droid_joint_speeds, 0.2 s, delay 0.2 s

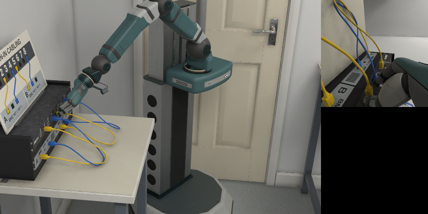R joints 95 39 88 -6 -59, -29 -727 133, -56 -47 -68, 61 -79 4, 5, tips 15 32 124, 16 59 126, 6 45 63. Torso joints 595. Base. Camera 1304 -1699 949, -59 68 -44, 75 66 1

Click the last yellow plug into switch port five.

[0.00, 0.00, 0.00, 0.00, 0.00, 0.89, -0.001, 0.006, 0.005, 0.000, 0.000, 0.000, 0.000, 0.008, 0.017, 0.000, 0.000, 0.000, 0.00]
